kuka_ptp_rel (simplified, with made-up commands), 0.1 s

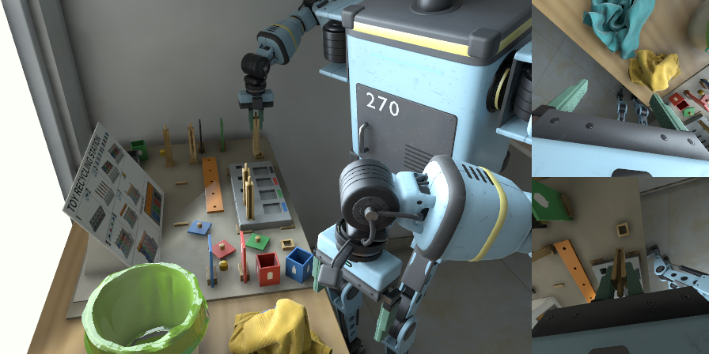R joints 92 132 -113 132 -106 62 -56, 94 -534 163, 0 0 -100, -86 51 0, 19. L joints 92 37 -74 86 80 -98 47, 535 227 269, 0 0 -100, 0 -100 0, 110. Torso joints 491. Base. Camera 908 465 771, -55 -64 -54, -76 65 1

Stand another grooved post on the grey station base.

R: PTP_REL {A1 0.74, A2 -3.57, A3 0.67, A4 1.73, A5 -0.73, A6 1.76, A7 5.39}
R: GRIP(0.3)
L: PTP_REL {A1 0.06, A2 0.03, A3 0.03, A4 0.05, A5 0.01, A6 -0.03, A7 0.01}
